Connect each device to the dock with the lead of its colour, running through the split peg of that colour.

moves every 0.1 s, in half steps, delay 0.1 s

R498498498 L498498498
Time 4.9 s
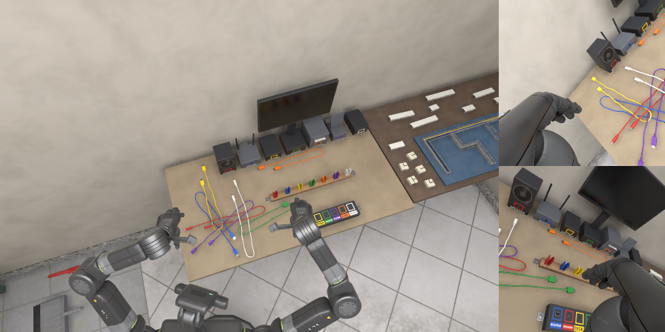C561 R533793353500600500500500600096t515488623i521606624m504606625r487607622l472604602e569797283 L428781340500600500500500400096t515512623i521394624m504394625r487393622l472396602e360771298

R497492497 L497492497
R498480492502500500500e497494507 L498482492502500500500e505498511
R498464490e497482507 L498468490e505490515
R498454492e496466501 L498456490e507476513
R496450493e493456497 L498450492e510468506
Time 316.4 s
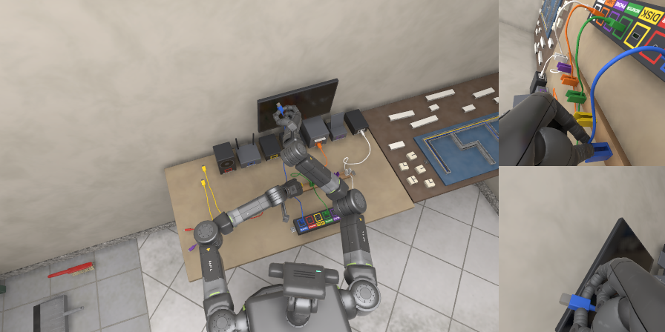C561 R520750447438521576578506562002t518537606i518563607m506545562r490543556l478541551e584785364 L535845404487590541405500469000t515460625i516446626m507455563r490458556l478458551e452798338

R500552498498500498500 L499548496
R498566502490502492500 L499532496
R495578507483506487500 Lr500499500
R492596510478510482500e483516498
R494606511473510477500e481512498 L500498498
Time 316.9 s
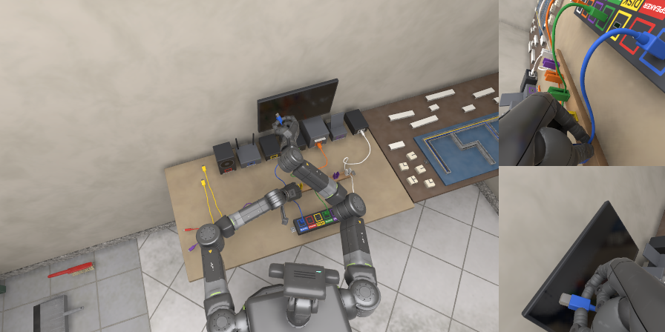C561 R520769448442531575580506559002t518537606i518563607m506545562r490543556l478541551e585793363 L535854404487591540405500470000t515460625i516446626m507455563r490457556l478458551e453804337

R505608511473510477500e483514498
R515608513473510477500e487518497
R532600514475510479500e495518497
R541590511476510483500e503520495
R541570509482508485500e507514496
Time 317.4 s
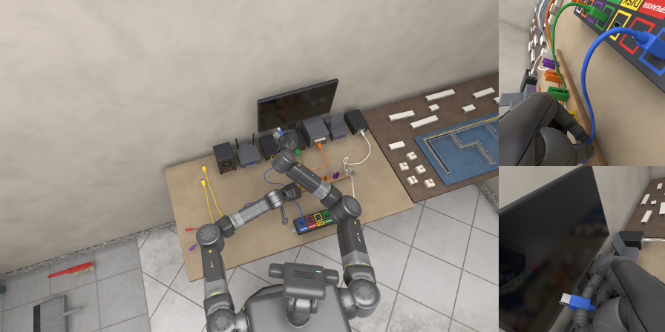C561 R525798452458559569586503551002t518537606i518563607m506545562r490543556l478541551e582798362 L535854404487591540405500470000t515460625i516446626m507455563r490457556l478458551e453804337

R530550506487504488500
R516526500492502493500
hold
hold
R498496498
R498496498 Li504522491
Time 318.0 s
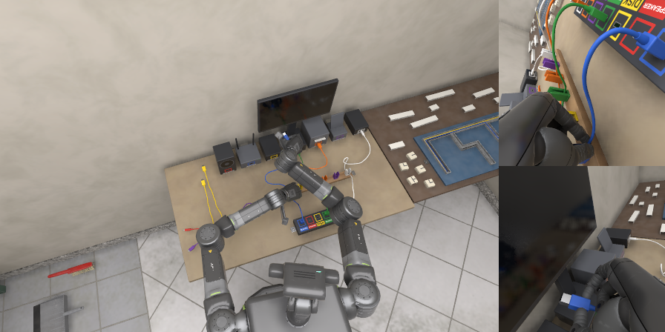C561 R531808453464567564588502548002t518537606i518563607m506545562r490543556l478541551e583800362 L535854404487591540405500470000t515460625i516446626m507455563r490457556l478458551e453804337

Lt501488495i502514495m500500502r500501502l500501501
Lt500501498i500500498m500501506r500501503l501502505
Lt500510499i499490499m500503509r500502508
Lt500511500i499488499m500501508r500502507l501501506
Lt500512500i499488499m500501504
Lt500505500i500495500m499500502r500501503l500501502
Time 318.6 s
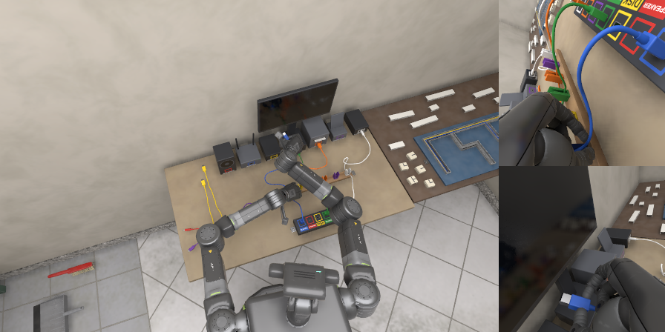C561 R531808453464567564588502548002t518537606i518563607m506545562r490543556l478541551e583800362 L535854404487591540405500470004t515467624i516439625m507458571r490459563l479460556e453804337

Lt500501500i500499500m499499502r500500502l500500502
Li500501501
Lm500499501
L500492498
L498470498
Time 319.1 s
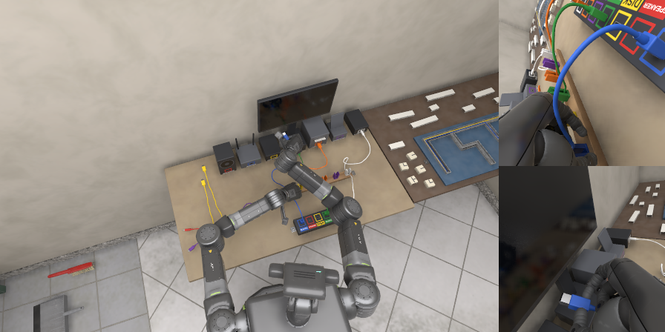C561 R531808453464567564588502548002t518537606i518563607m506545562r490543556l478541551e583800362 L535854404487591540405500470012t515472624i515434626m506457574r490460566l478461560e453804337

L495442497e491466506
L481416490e474452504
L462406478e454450498
L433420464e427462483
L407442451e407474467
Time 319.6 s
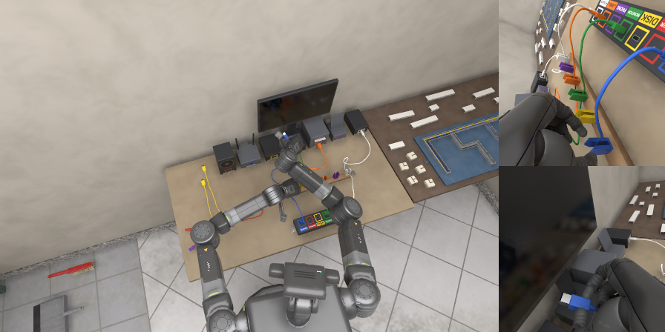C561 R531808453464567564588502548002t518537606i518563607m506545562r490543556l478541551e583800362 L532839402487590541405500470012t515472624i515434626m506457574r490460566l478461560e447795338

L396454445e400482454
L395454443e400480446
L397456441e405478439
L397456443
L398456445
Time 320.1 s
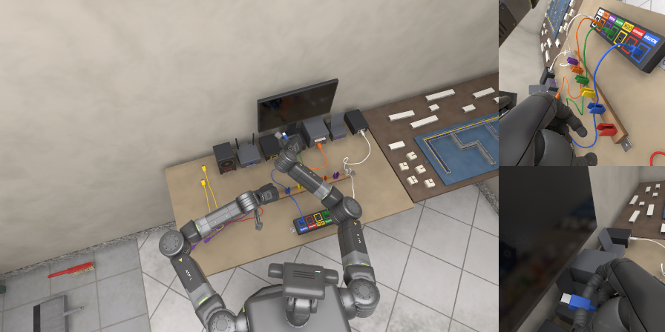C561 R530808453464567564588502548002t518537606i518563607m506545562r490543556l478541551e583800362 L506825389487590541405500470012t515472624i515434626m506457574r490460566l478461560e422789325

L398458445
L397456443
L397456443
L402458446
L407458449e453480408
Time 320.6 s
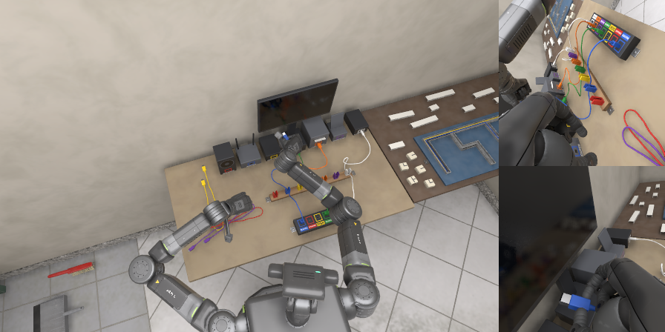C561 R530808453464567564588502548002t518537606i518563607m506545562r490543556l478541551e583800362 L479814374487590541405500470012t515472624i515434626m506457574r490460566l478461560e401784303

L423466458
L444474469
L472486484
L490494494
hold
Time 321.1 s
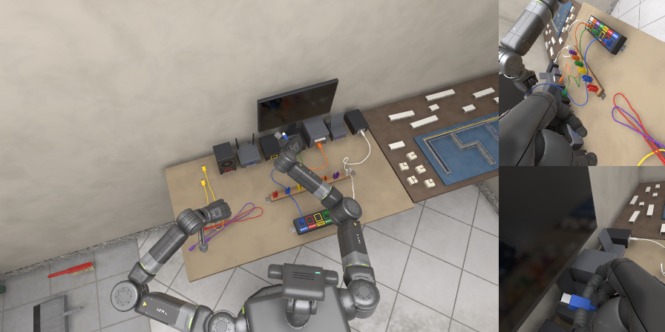C561 R530808453464567564588501548002t518537606i518563607m506545562r490543556l478541551e583800362 L461806365487591541405500470012t515472624i515434626m506457574r490460566l478461560e393781286

hold
hold
hold
L504496499
L506496499
Rt501509496i502489493
